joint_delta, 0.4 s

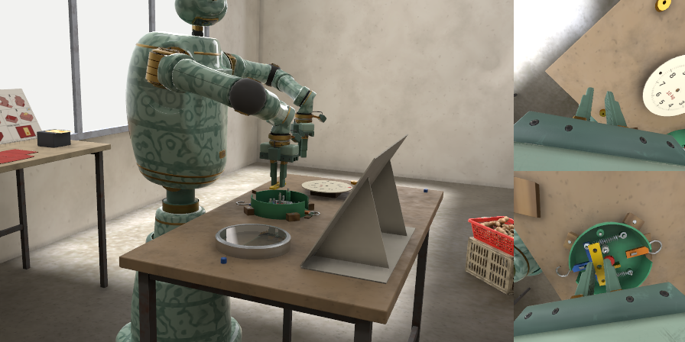R joints 86 30 -104 117 100 -92 41, 363 -92 83, -1 0 -100, 97 -23 -1, 17. L joints 84 71 -98 125 102 -91 113, 365 314 107, -1 0 -100, 50 -87 -1, 22. Torso joints 345. Base. Camera 707 -1673 458, -25 95 -21, 97 26 2

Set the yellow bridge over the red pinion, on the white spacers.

R491543504495487508414492 L500500500500500500501500 B500500500
